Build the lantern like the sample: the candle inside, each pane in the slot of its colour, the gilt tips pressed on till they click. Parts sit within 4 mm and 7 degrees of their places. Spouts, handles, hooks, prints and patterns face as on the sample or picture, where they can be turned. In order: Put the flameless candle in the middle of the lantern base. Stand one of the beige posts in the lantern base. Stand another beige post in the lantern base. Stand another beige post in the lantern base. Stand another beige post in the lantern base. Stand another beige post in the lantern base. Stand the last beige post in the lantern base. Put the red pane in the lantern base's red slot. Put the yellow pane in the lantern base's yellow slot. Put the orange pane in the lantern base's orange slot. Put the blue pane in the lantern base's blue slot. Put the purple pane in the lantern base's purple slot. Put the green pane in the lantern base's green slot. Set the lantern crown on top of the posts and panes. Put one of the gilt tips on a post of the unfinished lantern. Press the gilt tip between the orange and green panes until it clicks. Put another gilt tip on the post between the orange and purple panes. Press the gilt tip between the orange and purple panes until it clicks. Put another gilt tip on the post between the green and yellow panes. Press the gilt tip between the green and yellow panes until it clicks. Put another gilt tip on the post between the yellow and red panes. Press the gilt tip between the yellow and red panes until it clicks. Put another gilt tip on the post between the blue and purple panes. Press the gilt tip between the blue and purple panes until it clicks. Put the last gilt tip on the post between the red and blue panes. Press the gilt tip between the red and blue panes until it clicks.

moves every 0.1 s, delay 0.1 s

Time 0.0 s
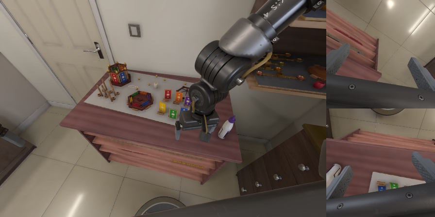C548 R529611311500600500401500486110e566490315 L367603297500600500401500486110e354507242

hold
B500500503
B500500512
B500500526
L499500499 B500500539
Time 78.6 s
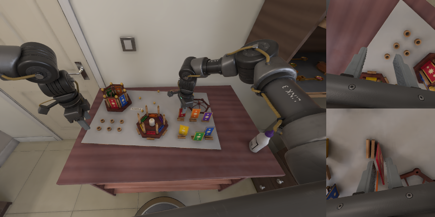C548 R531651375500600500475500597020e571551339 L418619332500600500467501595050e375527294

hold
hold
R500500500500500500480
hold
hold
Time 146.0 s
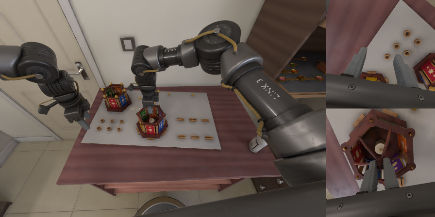C548 R485631359500600500504500600012e537539335 L418619332500600499467501595050e375527294

hold
hold
R500500500500500500515
hold
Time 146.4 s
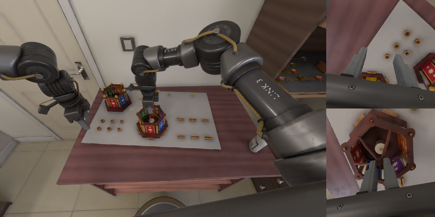C548 R485631359500600500504500600012e537539335 L418619332500600500467500595050e375527294

hold
hold
R501498499
R501493499
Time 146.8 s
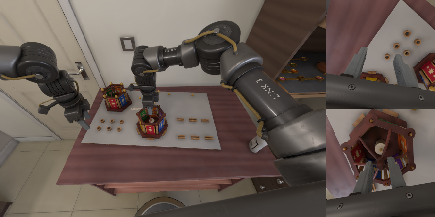C548 R485631359500600500504500600027e537539335 L418619332500600500467500595050e375527294

R500486501500501500500
R500477502500502500500
R500473507500505502504
R500476513500510505500
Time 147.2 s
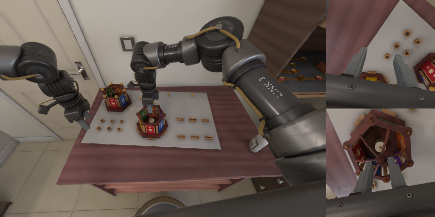C548 R485626359500600500505500600027e537536334 L418619332500600499467501595050e375527294

R501487523501516508500
R502499532502523510500
R502508541504528512500
R502514547506532514500
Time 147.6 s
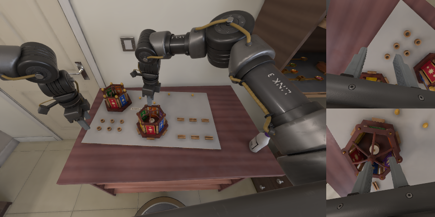C548 R485620367491600502524500597031e543535336 L418619332500600500467500595050e375527295

R502519550508534514500
R504524552509535514500
R504529550510534512500
R504536544510530510500
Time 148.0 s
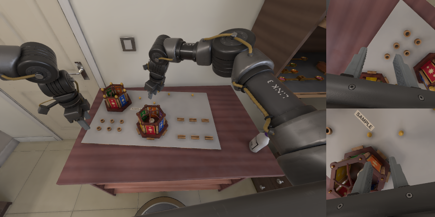C548 R486627386478596518563500577031e550545338 L418619332500600500467500595050e375527294

R503541535509524507500
R502543525507517505500
R501541516506511503500
R500536509504506501500
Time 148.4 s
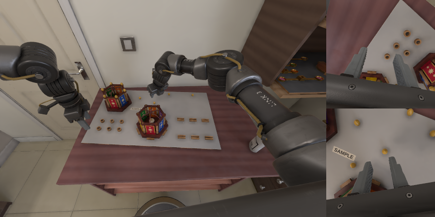C548 R488641400478591536585501552031e549559338 L418619332500600500467500595050e375527294

R500528504502503500500
R500519501501501500500
R500511500
R500505500
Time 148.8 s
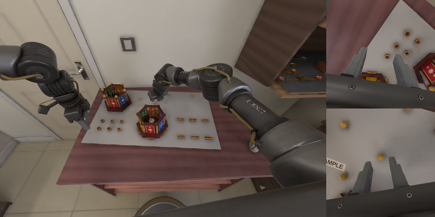C548 R488653403479589540588500547031e545568337 L418619332500600500467500595050e375527294

hold
hold
hold
R499503501
R499506503
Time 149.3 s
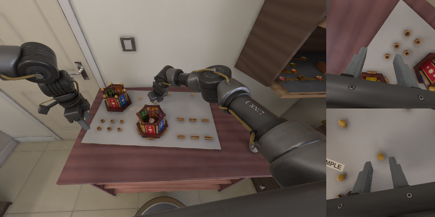C548 R488654403479589540588500547031e545569337 L418619332500600500467500595050e375527294

R497512505
R496516507
R495518507
R496515507
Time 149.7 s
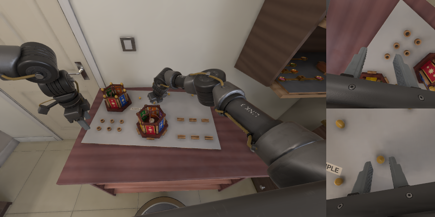C548 R487658404479589540588500547031e540572335 L418619332500600500467500595050e375527294

R498510505
R499506503
hold
hold
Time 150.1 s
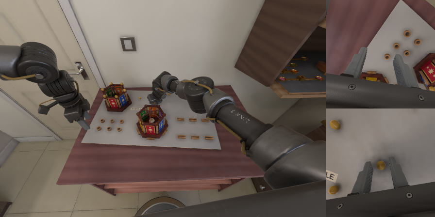C548 R486663407479589540588500547031e533577331 L418619332500600500467501595050e375527294

hold
R500500500500500500469
hold
hold
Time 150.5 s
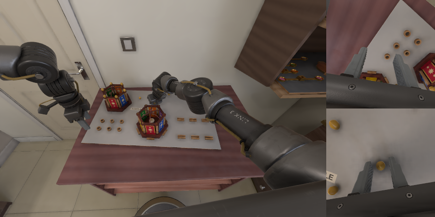C548 R486663407479589540588500547023e533577331 L418619332500600500467501595050e375527294

hold
hold
hold
R500497500
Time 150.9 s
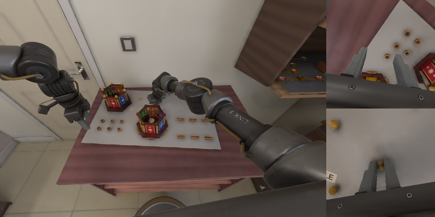C548 R486663407479589540588500547015e533577331 L418619332500600500467500595050e375527294

R500493500
R500485500
R500477499
R499466494
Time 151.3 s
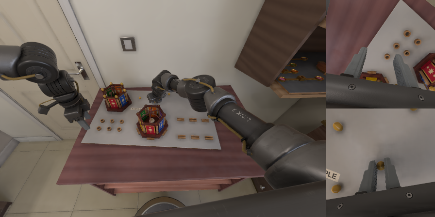C548 R486660407479589540588500547015e534575332 L418619332500600500467501595050e375527294

R496459486
R493455476
R491457468
R489460462
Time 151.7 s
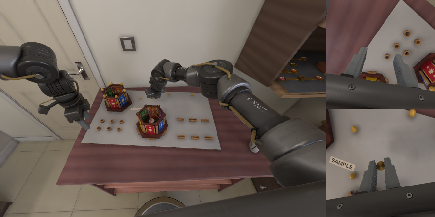C548 R484644400479589540588500547015e544564337 L418619332500600499467501595050e375527294

R488464458
R488471459e505476502
R488478462
R490487467
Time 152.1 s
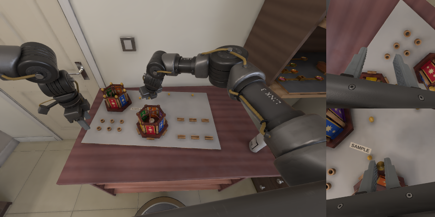C548 R479631385479589541588500547015e550554339 L418619332500600499467501595050e375528294

R492496473
R495504482
R497507491
R499507496
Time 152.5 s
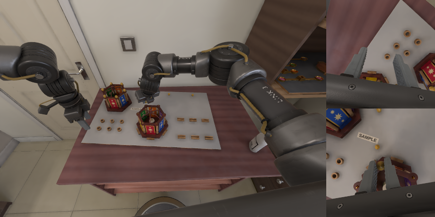C548 R476630376479589540588500547015e549551339 L418619332500600500467501595050e375528295

hold
hold
R500500500
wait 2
R500502500
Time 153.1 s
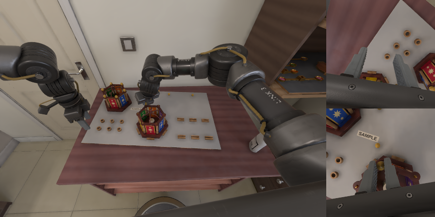C548 R476631376479589540588500547015e549553339 L418619332500600500467500595050e375527294

R500503500
R500504500
R500505500
R500505500
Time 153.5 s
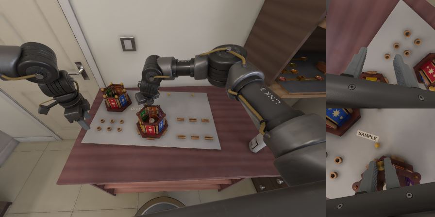C548 R476633376479589540588500547015e549553339 L418619332500600500467500595050e375527294

R500505500
R500505500
R500506500
R500506500
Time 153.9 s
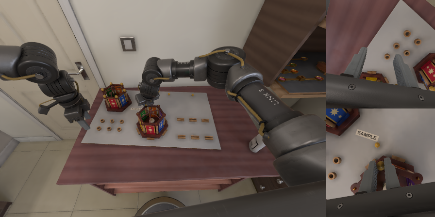C548 R476635376479589540588500547015e548555338 L418619332500600500467500595050e375527294

R501507500
R501509500
R501511500
R501513500
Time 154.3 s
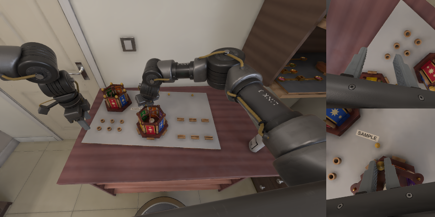C548 R476635376478589541588500547015e548555339 L418619332500600500467500595050e375528295

R501514500
R502514500
hold
hold
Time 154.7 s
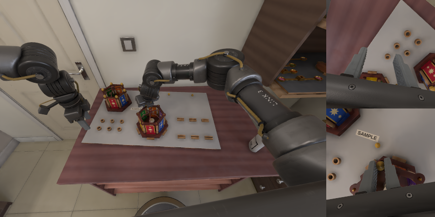C548 R476636376478588541588500547015e548556339 L418619332500600500467500595050e375528295

hold
hold
R501513501
R501514501
R501512500
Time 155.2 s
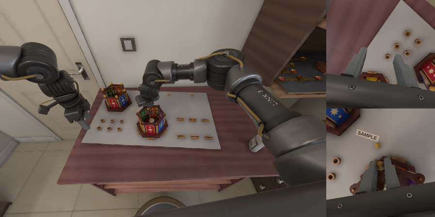C548 R476636376478588541588500547015e548556339 L418619332500600500467500595050e375528295

R502510500
R502508501
hold
hold
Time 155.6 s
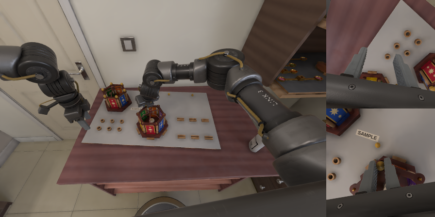C548 R476636376478588541588500547015e549556339 L418619332500600500467500595050e375528295

R501508500
hold
hold
hold
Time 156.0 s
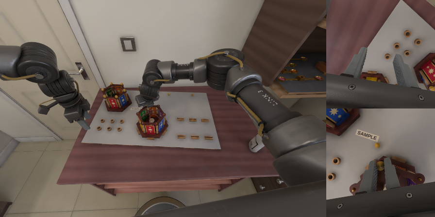C548 R476636376478589541588500547015e548556339 L418619332500600500467500595050e375528295

hold
hold
hold
R501504500
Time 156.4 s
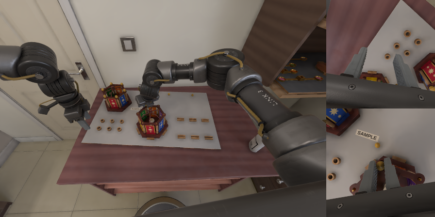C548 R476636376478589541588500547015e548556339 L418619332500600500467500595050e375528295

R501501500499500500510
R501500501499500500509
hold
hold
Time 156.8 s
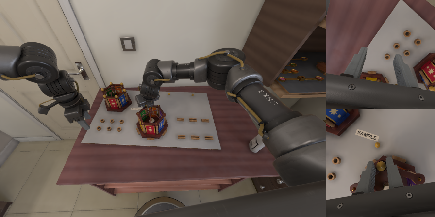C548 R476636376478589540588500547025e549556338 L418619332500600499467501595050e375527294

hold
R500496499
R500490499
R500481500498500499500
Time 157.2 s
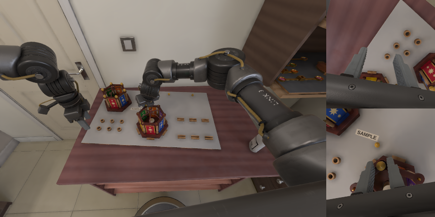C548 R476635376478589540588500547024e549556339 L418619332500600500467500595050e375527294

R501476500496500497500
R500477500492500495500
R500484499489500494500
R500496499485500492500
